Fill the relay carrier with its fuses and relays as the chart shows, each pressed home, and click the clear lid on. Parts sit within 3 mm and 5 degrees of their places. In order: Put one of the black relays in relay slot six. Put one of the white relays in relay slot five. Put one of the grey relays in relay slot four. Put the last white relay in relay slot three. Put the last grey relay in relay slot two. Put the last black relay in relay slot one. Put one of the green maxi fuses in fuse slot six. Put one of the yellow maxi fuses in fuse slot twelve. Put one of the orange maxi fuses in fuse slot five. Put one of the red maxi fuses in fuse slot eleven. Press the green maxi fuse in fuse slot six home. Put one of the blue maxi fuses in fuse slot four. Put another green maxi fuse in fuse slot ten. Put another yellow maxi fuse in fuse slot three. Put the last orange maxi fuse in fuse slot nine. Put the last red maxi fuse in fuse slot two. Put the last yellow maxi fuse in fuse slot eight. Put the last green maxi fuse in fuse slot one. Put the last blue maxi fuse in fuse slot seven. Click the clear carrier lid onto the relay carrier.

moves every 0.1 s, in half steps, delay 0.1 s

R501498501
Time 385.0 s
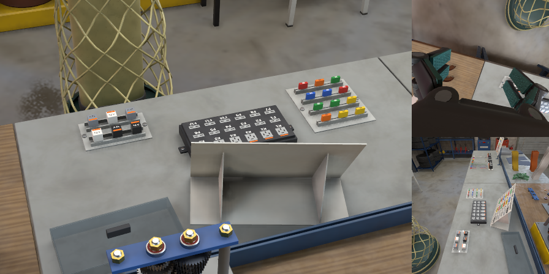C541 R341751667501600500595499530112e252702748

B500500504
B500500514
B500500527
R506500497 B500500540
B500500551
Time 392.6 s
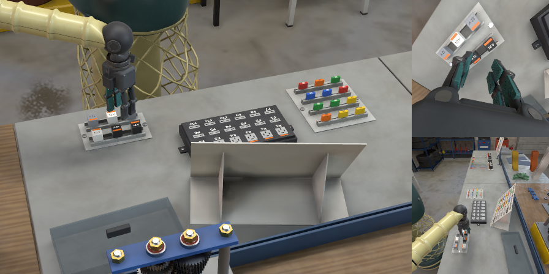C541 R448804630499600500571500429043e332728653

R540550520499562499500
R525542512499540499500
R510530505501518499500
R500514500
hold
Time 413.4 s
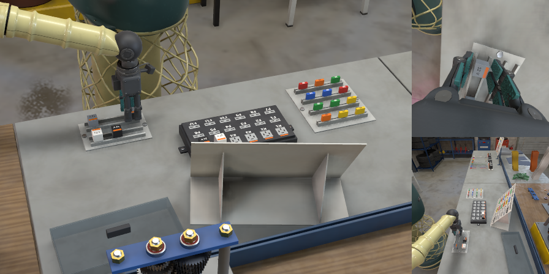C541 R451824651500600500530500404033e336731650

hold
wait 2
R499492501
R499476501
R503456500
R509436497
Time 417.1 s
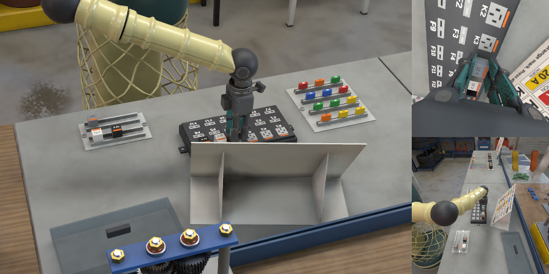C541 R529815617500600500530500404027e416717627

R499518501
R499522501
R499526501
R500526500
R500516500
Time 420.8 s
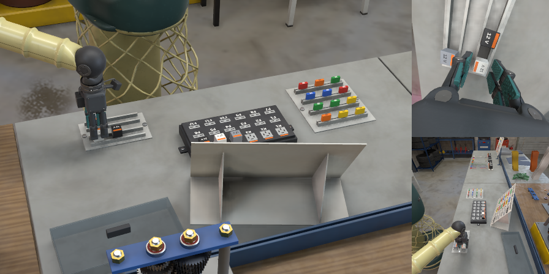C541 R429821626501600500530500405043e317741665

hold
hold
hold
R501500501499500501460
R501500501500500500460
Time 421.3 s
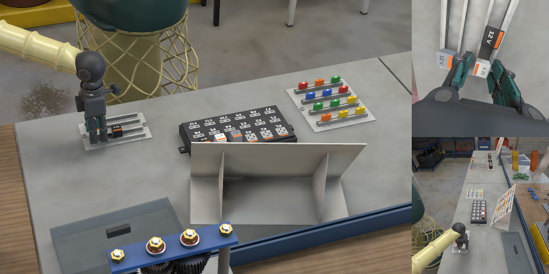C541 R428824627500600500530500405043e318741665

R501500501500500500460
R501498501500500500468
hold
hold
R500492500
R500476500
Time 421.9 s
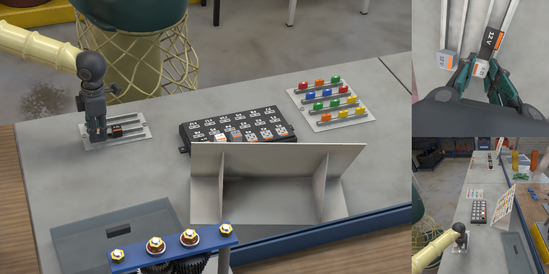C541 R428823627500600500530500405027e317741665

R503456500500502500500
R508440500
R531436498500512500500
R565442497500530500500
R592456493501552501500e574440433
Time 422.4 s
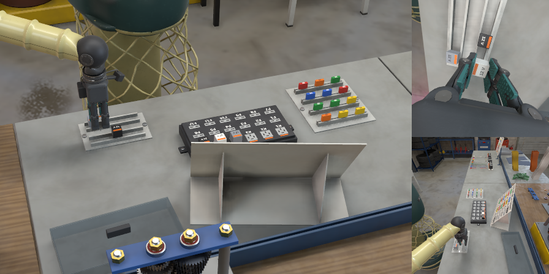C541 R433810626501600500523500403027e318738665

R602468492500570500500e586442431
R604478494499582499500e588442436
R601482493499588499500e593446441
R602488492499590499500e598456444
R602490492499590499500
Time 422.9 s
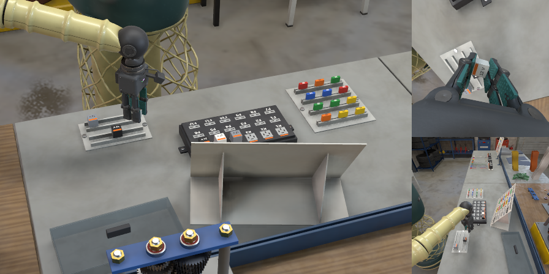C541 R459803625499600500454500411027e342722647

R601492493499592499500
R602494492499592499500
R605496492499594499500
R608496492499596499500
R609498494499596499500e607472474
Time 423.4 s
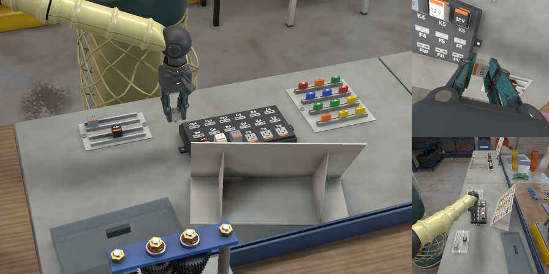C541 R490801623499600500401499488027e377708635

R609500494499598499500e611478478
R609502491499600499500e611478484
R611504492499600499500e614480490
R613508492499600499500
R612512491499594499500
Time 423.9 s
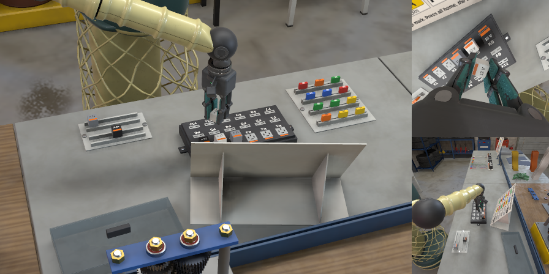C541 R520802622499600501431499572027e409703632

R604516491499578499500
R584522493499556499500
R555532495499534499500
R528538495499516499500
R510534496
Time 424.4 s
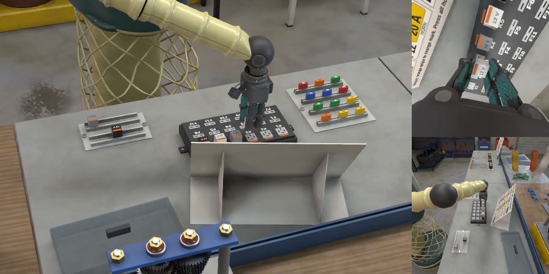C541 R539808621499600501469499595027e429703633

R501524499
hold
hold
hold
R500500500
hold
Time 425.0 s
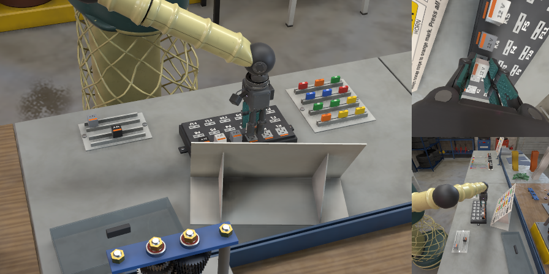C541 R540812621500600500470500595027e432705632

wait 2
R500504500
R500510500
R500512500
R500510500
R500512500
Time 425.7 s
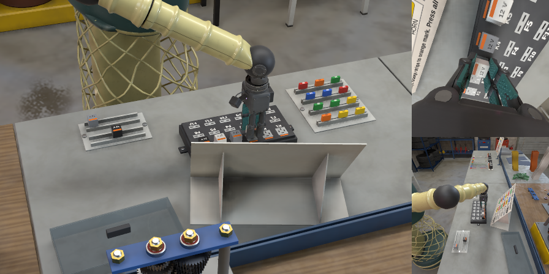C541 R540815620500600500470500595027e432707632

R501518501
R501522501
R501526501
hold
hold
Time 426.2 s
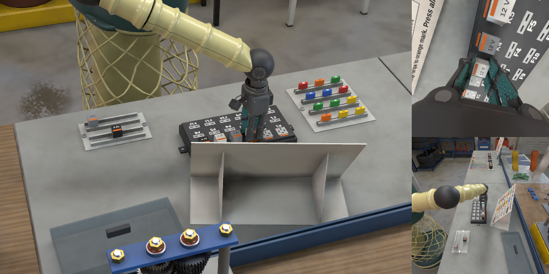C541 R540817620500600500470500596027e433708631

R501506501
R501496501
R501494501
hold
hold
R501494501500500500516
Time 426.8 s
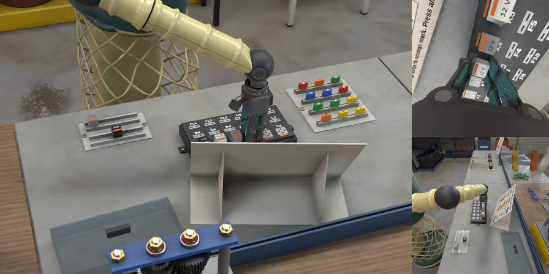C541 R540817620500600500470500595027e433707631

hold
hold
hold
R500494500
R500478500e492496500
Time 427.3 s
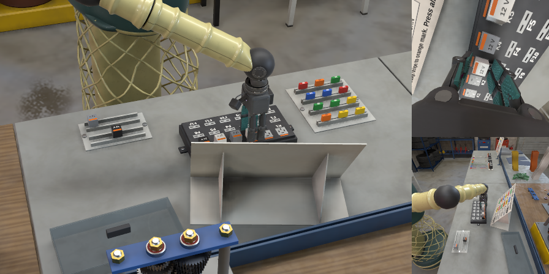C541 R540816621500600500470500595043e433707632

R491466503
R474462508
R443466512
R410474518
R385482523
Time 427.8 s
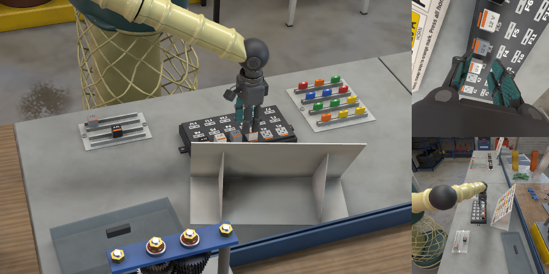C541 R533809622500600500470500596043e425703632

R372488527
R370492528
R367496528e366500521
R366500530e365510525
R366502530e366516532
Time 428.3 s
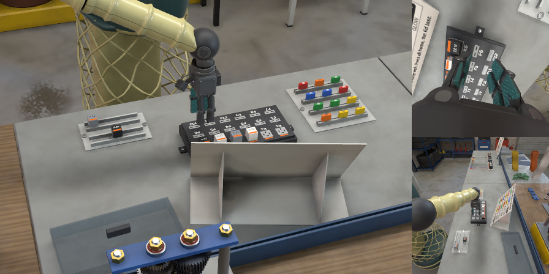C541 R496806629501600500470500595043e383699636

R365504528500500503500e364522539
R367504528e363532546
R370506528e364544553
R375510527e366556559
R380514524e372568565
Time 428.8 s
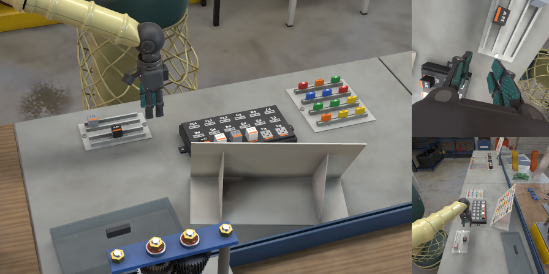C541 R464807635501600500470501595043e352706646

R390516523e385576567
R402516521e400584566
R412520520e407590568
R417528520e417602569
R423534517501502504500
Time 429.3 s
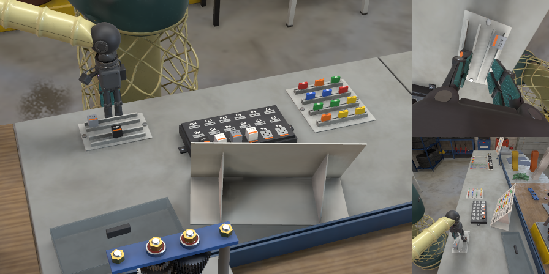C541 R436811640502600500470501595043e320729664

R446542512
R470550506500500503500
R489542502
R496530501
R500514500
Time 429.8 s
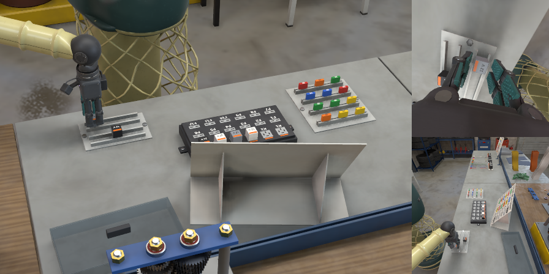C541 R424823643500600500470500595043e309747675

hold
hold
hold
R501498501500500500460
R500500500500500500460
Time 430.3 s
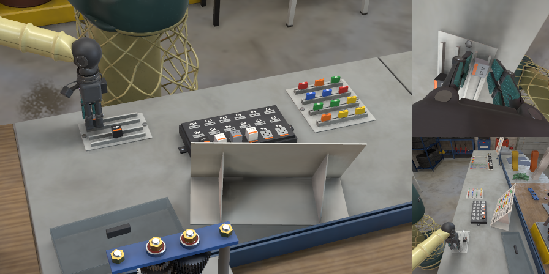C541 R424824643500600500470500595043e309747674

R500500500500500500461
hold
R501494501
R501480499
R503462500
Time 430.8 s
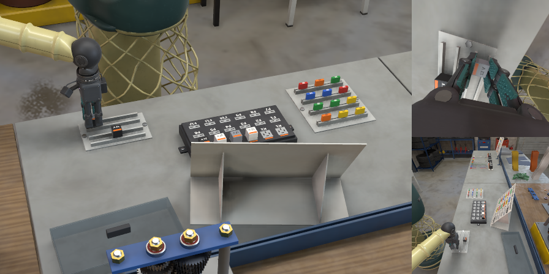C541 R424823643500600500470500595027e309747675

R503444500
R523440498
R554444490e546412446
R580456486
R594470486
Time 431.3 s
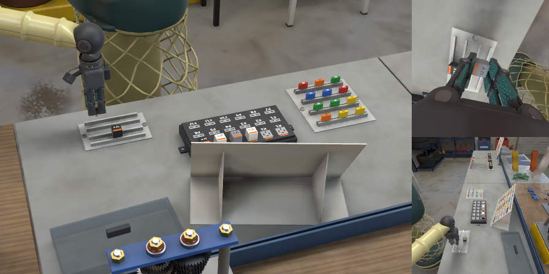C541 R431809641500600500470500595027e318732666

R595474488
R601478485
R608484481
R618488480e624434436
R624488480
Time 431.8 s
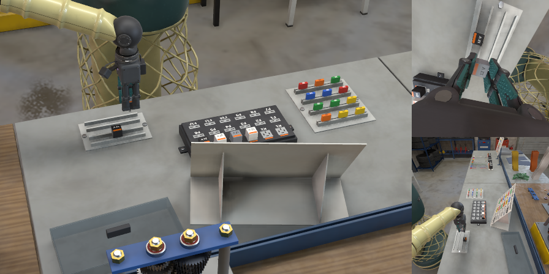C541 R458803637499600500471499596027e349706648

R627490480
R627492480
R627496480
R628498479e624488466
R628498479
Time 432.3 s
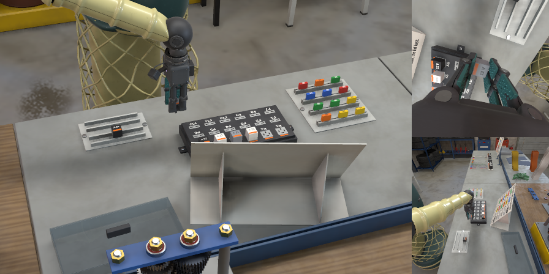C541 R488801633499600501471499596027e379697639

R625502479
R625504479
R627506480
R625508479
R622512479499498496500
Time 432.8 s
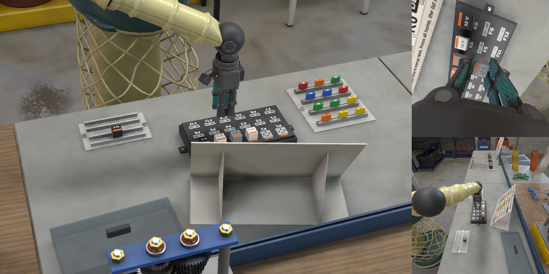C541 R522802628498600501471499596027e414697634

R608516481e596532495
R592520485
R565528488
R538536491
R514536495
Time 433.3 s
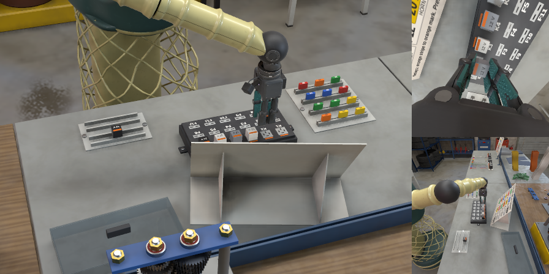C541 R549806625500600501470499595027e439704634

R503528497
R500516500
R500506500
hold
hold
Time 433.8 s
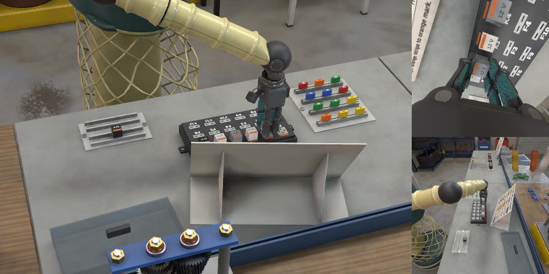C541 R551813624500600500470500595027e442707633

hold
hold
R501504501
R500508503
R499510501
R500510500
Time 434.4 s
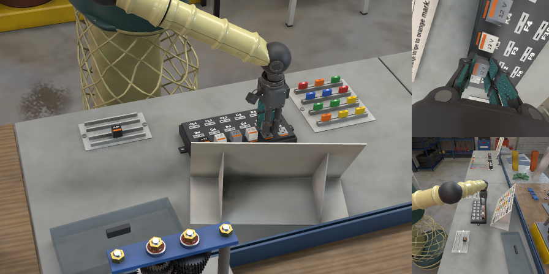C541 R551814624500600500470500595027e442708633

R500514500
R500518500
R500522500
R500526500
R500526500
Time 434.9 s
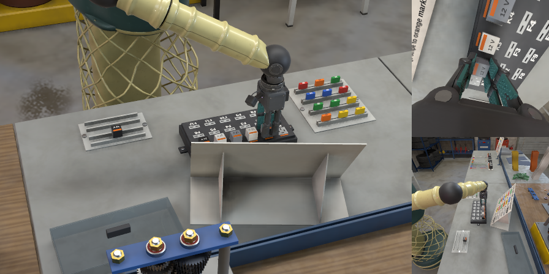C541 R551816624500600500470500595027e443709633

R500518500
R499506501
R499498501
R499496501
hold
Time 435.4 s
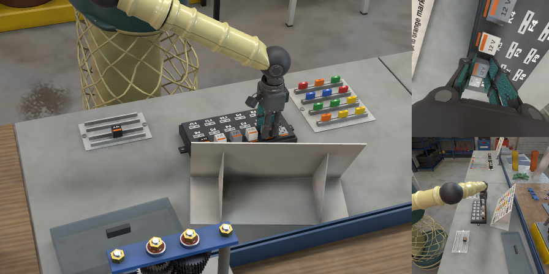C541 R551817624500600500470500595027e443709633

hold
R499496501501500501516
hold
hold
hold
R503492500
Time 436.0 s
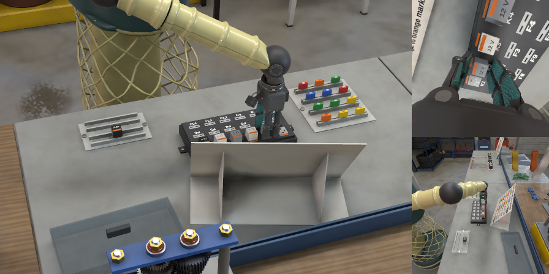C541 R551817624500600500470500595043e443709633

R503480500
R493468501
R479462501
R452464504
R419474507
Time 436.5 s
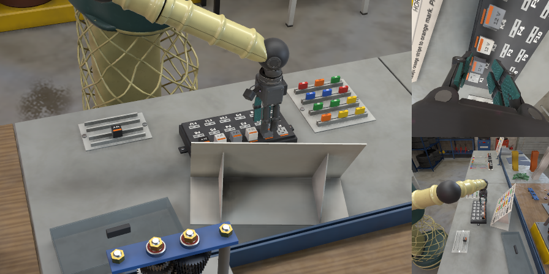C541 R548810624500600500470500595043e440706633

R392480508e393478496
R378486510e380484497
R374492511
R372496510
R372498510
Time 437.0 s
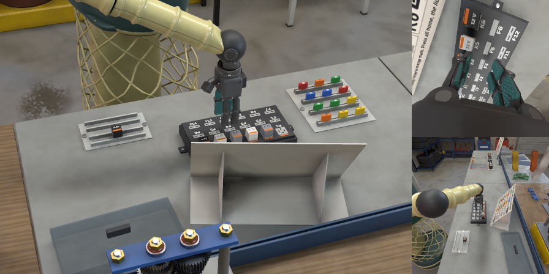C541 R517806626500600500470500595043e412699633

R372500510
R372502510e373512523
R371506511e370520528
R371508511e371524535
R372512510500502503500e371532541
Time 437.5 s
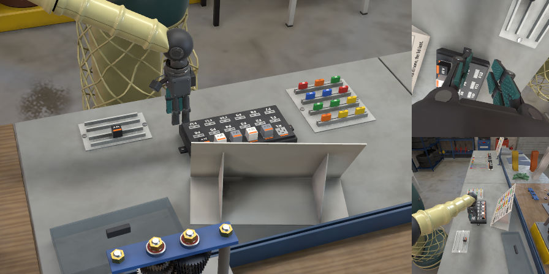C541 R483807628501600500470500595043e377701637

R372516510
R372520510
R382526509
R398534508
R428542508
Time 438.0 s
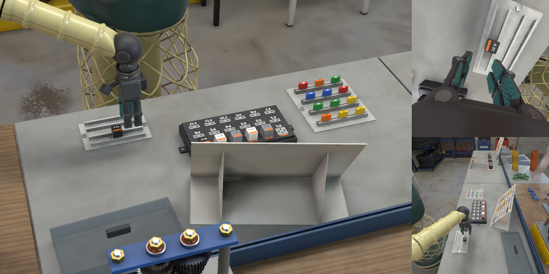C541 R448813630501600500470500596043e337717653

R459550506
R483548502
R496536501
R500518500
hold
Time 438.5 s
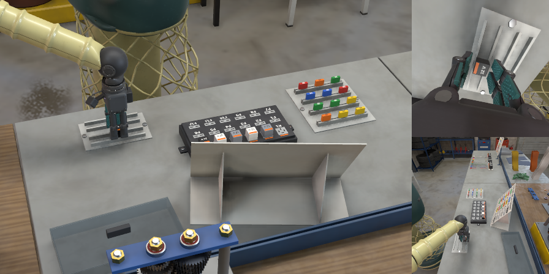C541 R442823630500600500471500596043e334722654

hold
hold
R501500501500500500460
R501500501500500500460
R501500501500500500460
R500500500500500500468
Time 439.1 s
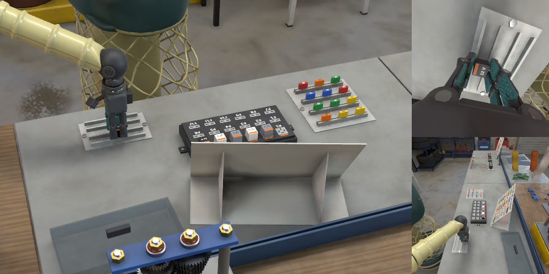C541 R442824630500600500471500596027e334722654

hold
hold
R501492501
R501478501
R503460500
R506442500
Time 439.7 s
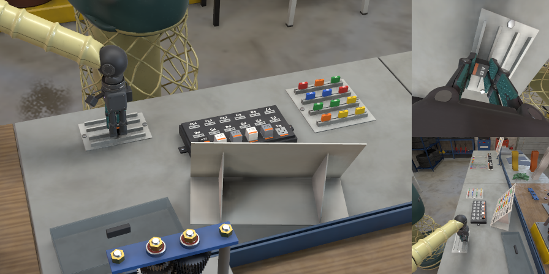C541 R442819630500600500471500596027e332721655

R527436499e514480495
R561444498e550454472
R594456495e592430452
R618464494e615428444
R627472496e626440445
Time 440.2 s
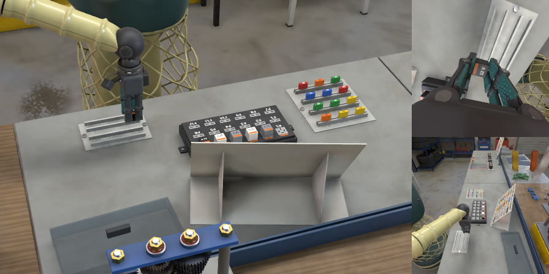C541 R457806630499600500471499596027e343711650

R632480497
R632486494
R632490494
R630492496
R630494496e624492474
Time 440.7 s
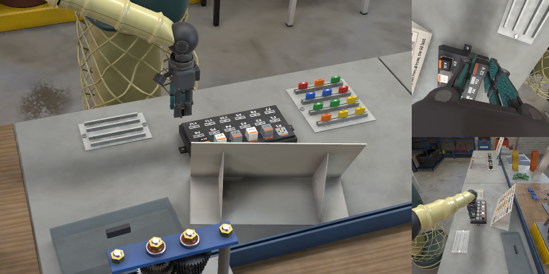C541 R492802629499600501471499596027e380697638

R632496494
R630500493500498497500
R630502493
R632504494
R629506494e619520498
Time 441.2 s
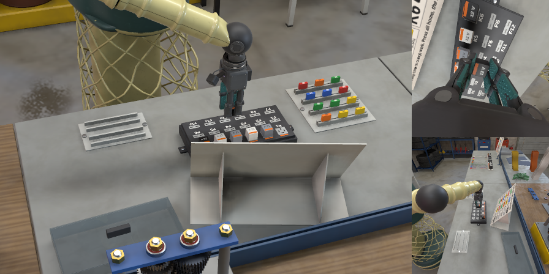C541 R531801628499600501470499595027e422697634

R626512494e613528501
R618516494
R602518495
R574526494
R543536496
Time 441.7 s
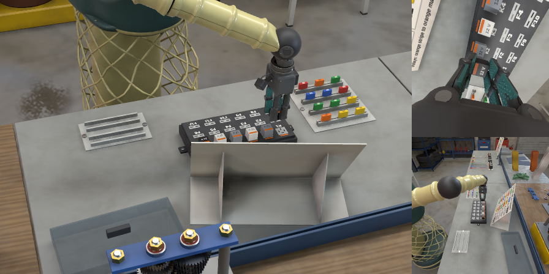C541 R560806628499600501470499595027e450705636

R519536496
R504530496
R499518499
R500508500
R500502500
